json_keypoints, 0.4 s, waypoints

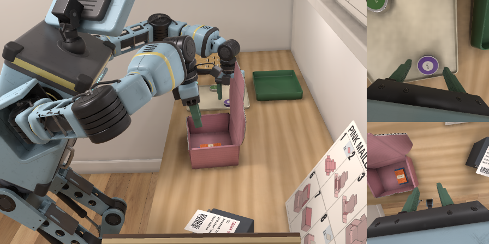R 504 -167 224, 17 1 -99, 8 -100 1, 44. L 608 350 33, 0 0 -100, 91 -42 0, 80. Base. Camera 576 -1161 764, -10 87 -48, 99 7 -8
{"right": {"points": [483.6, -167.6, 342.0, 501.5, -134.7, 223.6, 506.7, -198.9, 224.0]}, "left": {"points": [608.5, 350.0, 152.9, 653.2, 329.4, 32.7, 562.9, 371.4, 33.1]}, "base": [0.0, 0.0, 0.000]}

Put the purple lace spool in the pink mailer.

{"right": {"points": [483.3, -167.7, 342.2, 501.3, -134.7, 223.7, 506.5, -199.0, 224.2]}, "left": {"points": [607.5, 349.5, 139.9, 652.4, 328.8, 19.8, 562.1, 370.8, 20.0]}, "base": [0.0, -0.1, 0.000]}
